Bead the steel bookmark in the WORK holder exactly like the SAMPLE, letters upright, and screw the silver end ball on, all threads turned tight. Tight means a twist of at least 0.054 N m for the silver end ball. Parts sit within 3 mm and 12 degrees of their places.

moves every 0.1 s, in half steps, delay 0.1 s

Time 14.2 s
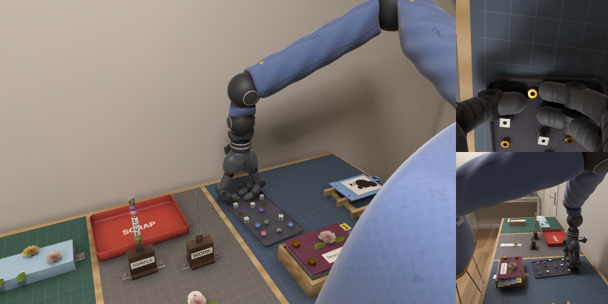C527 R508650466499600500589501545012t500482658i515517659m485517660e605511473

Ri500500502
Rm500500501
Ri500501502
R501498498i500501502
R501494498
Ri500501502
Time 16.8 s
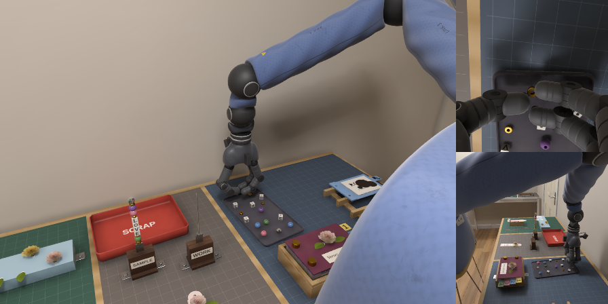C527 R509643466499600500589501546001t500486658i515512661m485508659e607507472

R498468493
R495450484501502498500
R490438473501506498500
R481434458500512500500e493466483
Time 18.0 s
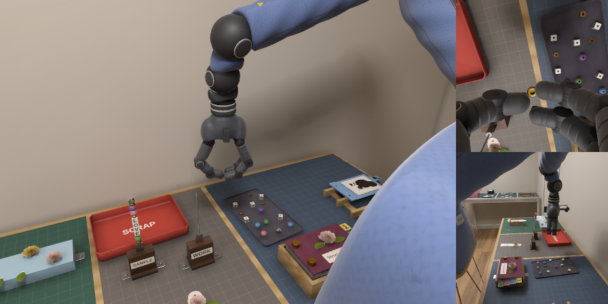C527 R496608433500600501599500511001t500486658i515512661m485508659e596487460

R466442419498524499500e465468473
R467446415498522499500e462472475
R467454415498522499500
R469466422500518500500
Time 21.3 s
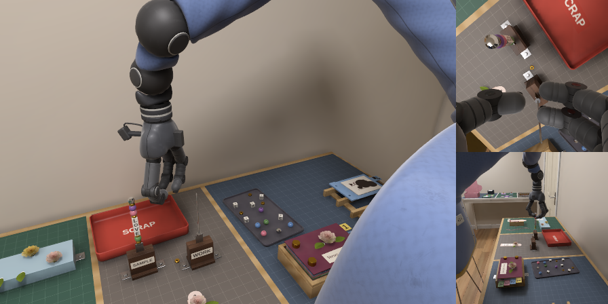C527 R466605403501600499524500597013t500481658i515517660m485517660e560476441

R499578496
R499580496e470546519
R499580496
R499578497
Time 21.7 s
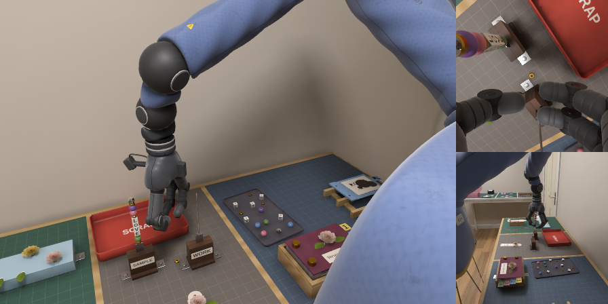C527 R466623403500600500524500597013t500481658i515517660m485517660e554486445

R501576498
R501574498
R501564498
R499550497
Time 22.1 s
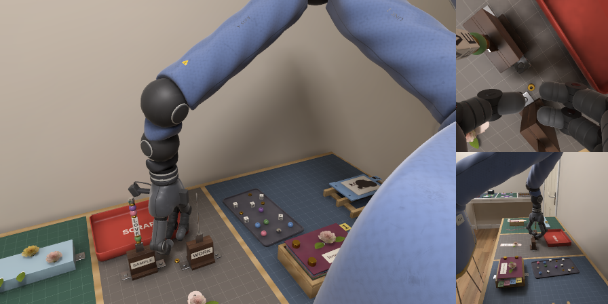C527 R466639403500600500524500597013t500481658i515517660m485517660e548496449

R499534497
R501520496e491512501
hold
R499500497
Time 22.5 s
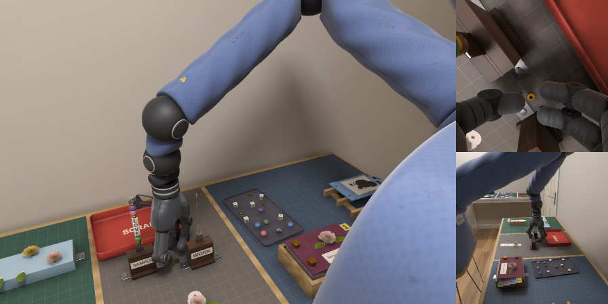C527 R466645403500600500524500597013t500481658i515517660m485517660e546499449

hold
hold
R499506496501500498500
R499512496
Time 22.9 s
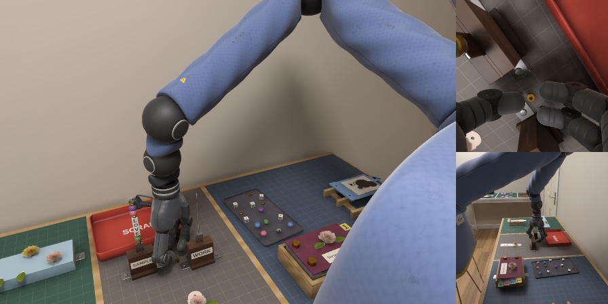C527 R466645403500600500524500597013t500481658i515517660m485517660e545500449

R499516496
R501516498
R501512498
R501508498
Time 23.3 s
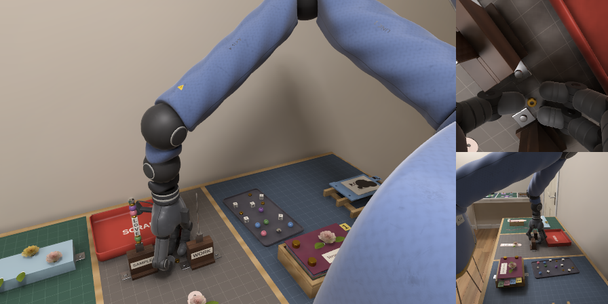C527 R466649403500600500524500597013t500481658i515517660m485517660e544502450

R499504497
hold
hold
Rt500505500i500496500m500496500
Ri500495500m500495500
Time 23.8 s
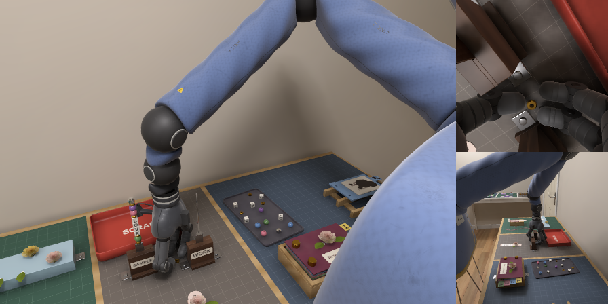C527 R466650403500600500524500597013t500481658i515517660m485517660e543503450

Rt500505500i500495500
Rt500504500i500495500m500495500
Rt500501500i500495500m500499500
Rt500499500i500499500
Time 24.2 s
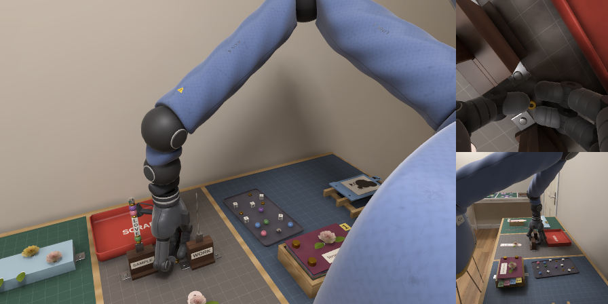C527 R466650403500600500524500597002t500486659i515511660m485513661e543503450

Rt500501498i500500499m500498498
Rt500503497i500499498m500497498
Rt500503498
R499492497m500496498
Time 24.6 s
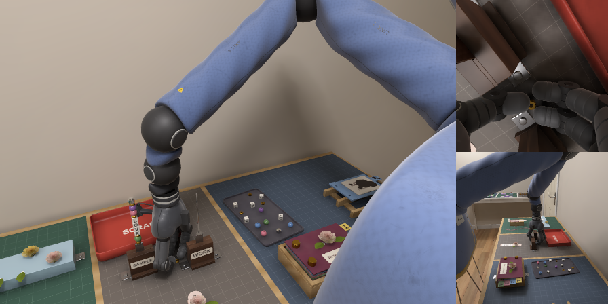C527 R466650403500600500524500597002t500486658i515509659m485513660e543503450

R499486497t500503499i500499500
R501480498
R501480498
R501478498
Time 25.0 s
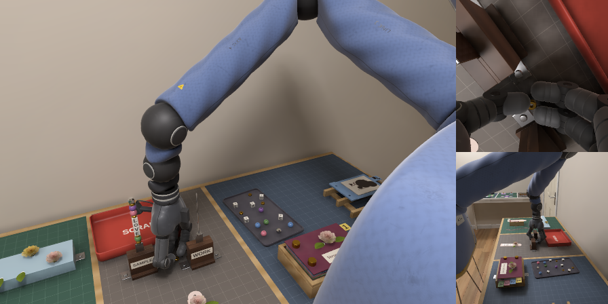C527 R466647403500600500524500597001t500487658i515508659m485513660e545501450

R499478497
R499486497
hold
R499498496
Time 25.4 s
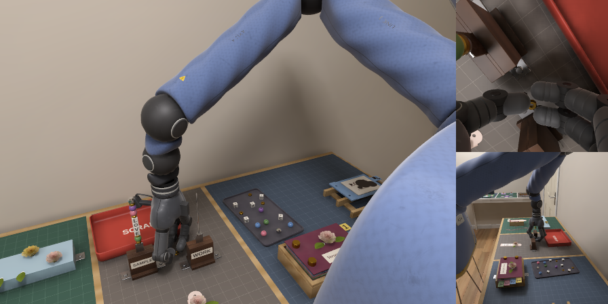C527 R466644403500600500524500597001t500487658i515508659m485513660e546499449

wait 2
R499498497
R499490497
R499476497
R499454497
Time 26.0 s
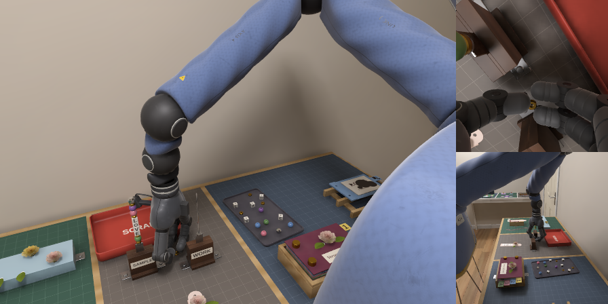C527 R466643403500600500524500597001t500487658i515508659m485513660e547497449

R499432497
R501416498e530448485
R501410498e534446482
R499410497e532450481
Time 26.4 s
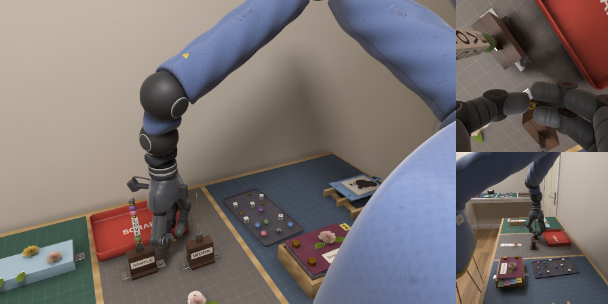C527 R466628403500600500524500597001t500487658i515508659m485513660e553487446

R497410497e532452481
R498410499e532452481
R499410497e530454481
R501418498500504500500e527460482
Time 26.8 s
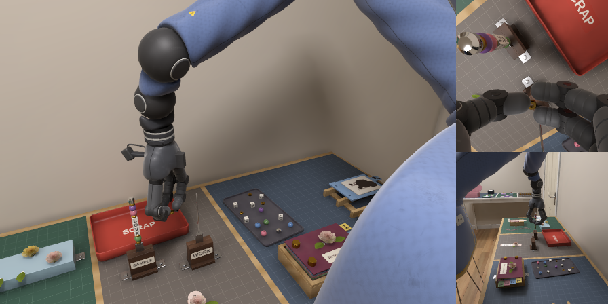C527 R466608403500600500524500597001t500487658i515508659m485513660e560476441

R501428496500510500500e525468483
R507444498501524498500
R515462499499542497500
R522478499498552499500
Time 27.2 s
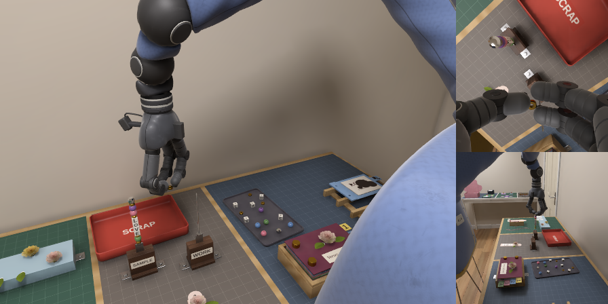C527 R467594403500600500537500593001t500487658i515508659m485513660e566470439

R530490499500556500500
R534496499501556498500
R535500497501556498500e525510521
R534502499500554500500e527512520
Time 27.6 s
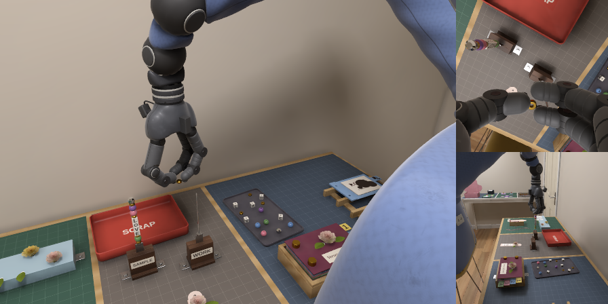C527 R474592404500600500572500570001t500487658i515508659m485513660e573473444

R532502498501552498500
R530502498501548498500
R526500498501540498500
R520500498500528500500
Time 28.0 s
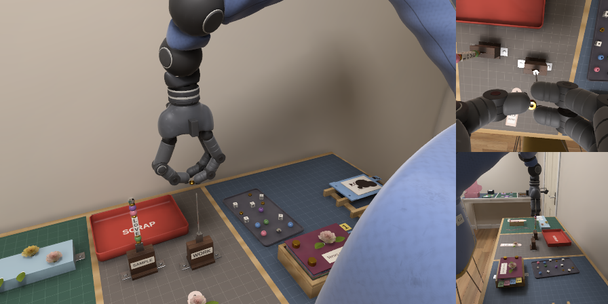C527 R481593404500600500592500538001t500487658i515508659m485513660e578475448

R516500497500516500500
R511500498501508498500m500495497
hold
hold
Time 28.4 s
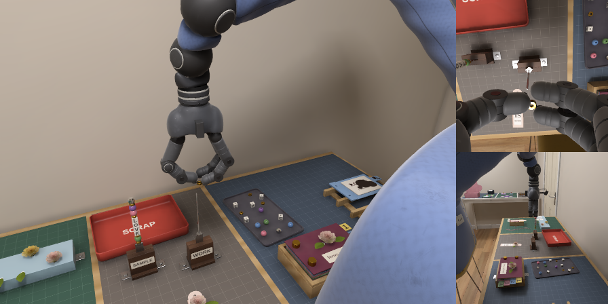C527 R484593404500600500596500527001t500487658i515508659m485513660e579476449

hold
hold
R496504501
R490510503
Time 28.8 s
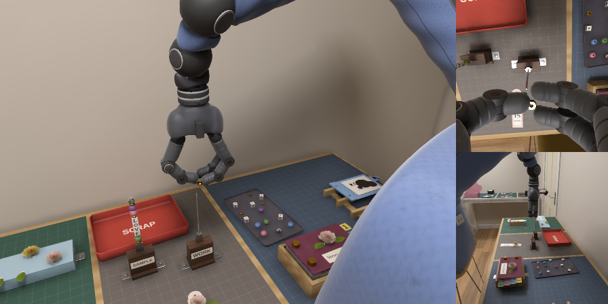C527 R484594404501600500596499528001t500486659i515508659m485513660e579476449

R488512504499500502500
R489510502
R493512502
R496512499502500501500
